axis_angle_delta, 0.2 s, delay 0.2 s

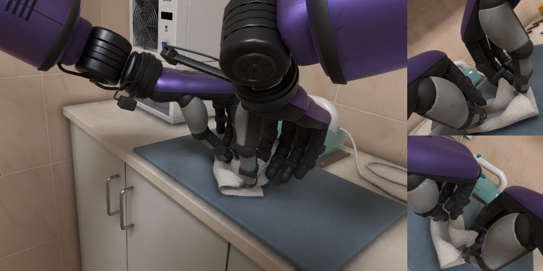R 783 -336 897, 18 3 -98, 83 -54 14, 23, tips 26 58 217, 37 107 219, 7 107 219, -22 105 213, -48 109 191. L 872 -284 898, 18 -41 -89, -36 82 -45, 0, tips 27 -68 218, 38 -92 221, 7 -93 220, -22 -88 213, -48 -92 192. Camera 169 -256 1204, 93 5 -37, 8 -99 7

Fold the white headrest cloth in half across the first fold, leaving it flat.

right position: -0.5 -2.1 4.1; rotation: 0.05 0.23 0.97 9.5; gripper: 2.3; thumb: 0.0 -0.1 0.0; index: 0.0 -0.1 0.0; middle: 0.0 0.1 0.0; ring: 0.0 0.3 0.0; little: 0.0 0.3 0.0
left position: 0.0 0.0 0.0; thumb: 0.1 -2.8 -1.0; index: -0.2 1.8 -0.7; middle: 0.1 0.7 -0.4
